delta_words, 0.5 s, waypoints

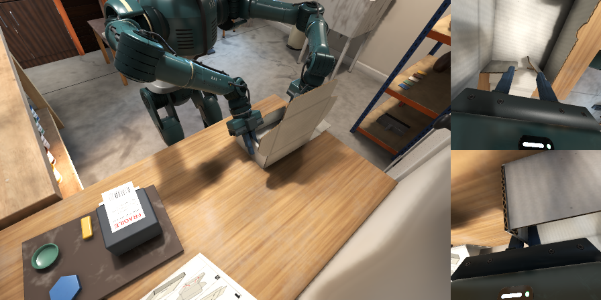R 126 569 460, 37 78 -50, 82 -1 58, 9. L 283 533 598, -5 100 4, -62 -7 78, 46. Base. Camera 610, 4 78 62, 100 -5 0

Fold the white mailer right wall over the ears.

R right 3 down 34 near 2 tipleft 1 close 2 L right 2 down 13 away 2 tipright 1 open 1 B500500500
